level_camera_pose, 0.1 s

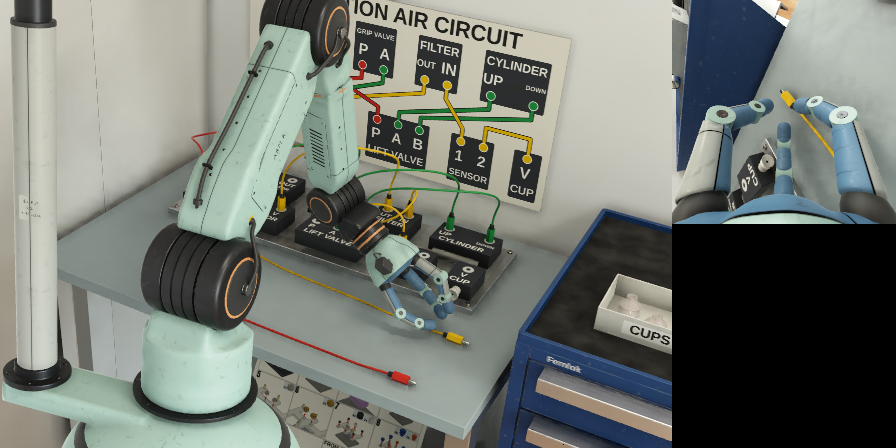R 216 892 1305, 69 57 -43, -49 82 29, 28, tips 0 -22 146, 19 11 146, -19 11 147. Base. Camera 934, 3 49 87, 100 -6 0
R554723576569557457451582529028t500500500i500500500m500500500 B500500500

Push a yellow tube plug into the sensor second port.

R555724576570557457451582530028
